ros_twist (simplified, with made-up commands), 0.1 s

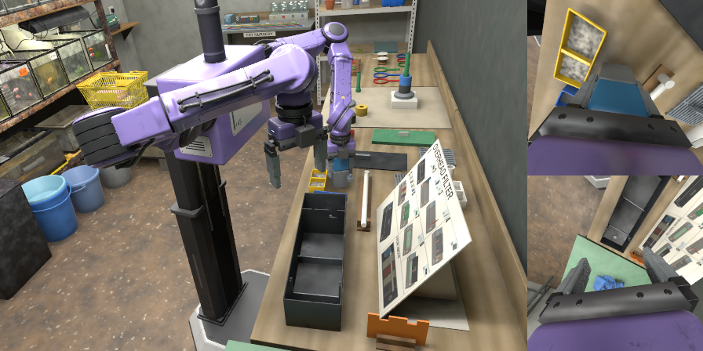R 401 -309 379, 0 0 -100, 64 77 0, 94. L 357 198 63, 0 0 -100, 86 51 0, 60. Base. Camera 643 -923 791, -39 75 -53, 91 41 -10

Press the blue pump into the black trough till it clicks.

right_twist: {linear: {x: 0.000, y: 0.000, z: 0.000}, angular: {x: 0.00, y: 0.00, z: 0.00}}
right_gripper: {position: 0.094}
left_twist: {linear: {x: 0.033, y: -0.048, z: 0.187}, angular: {x: 0.00, y: 0.00, z: -0.04}}
left_gripper: {position: 0.050}
cmd_vel: {linear: {x: 0.000, y: 0.000}, angular: {z: 0.00}}
